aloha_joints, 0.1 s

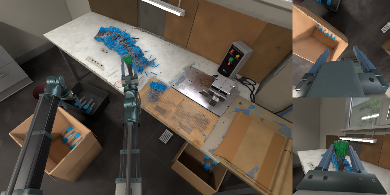R joints 4 76 98 -18 17 -161, 853 -208 1009, 96 2 27, 2 -100 0, 46. L joints 0 181 160 0 -90 0, 793 170 706, 0 0 -100, 0 -100 0, 80. Torso joints 456. Camera 236 -226 1571, 56 -8 -83, -10 -99 2
[0.000, 0.181, 0.160, -0.001, -1.570, 0.002, 1.00, 0.074, 0.076, 0.098, -0.320, 0.292, -2.811, 0.58, 0.456]

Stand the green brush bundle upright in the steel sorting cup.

[0.000, 0.181, 0.161, -0.001, -1.570, 0.002, 1.00, 0.073, 0.077, 0.099, -0.300, 0.305, -2.829, 0.46, 0.428]
